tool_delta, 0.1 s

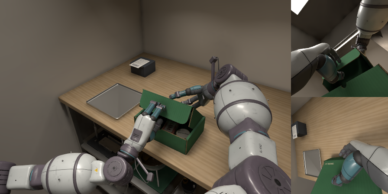R 112 546 754, -93 34 12, 36 81 47, 91, tips 21 3 153, 30 113 154, 6 115 154. L 30 523 636, 51 20 83, -13 98 -16, 36, tips 21 -31 152, 30 -90 152, 6 -85 153. Base. Camera 660, -3 56 83, 100 5 0

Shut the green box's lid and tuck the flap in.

R499500502499500499497t500500500i500500500m499494500 L501504500490500501499t500499500i500503502m499500501 B500500500
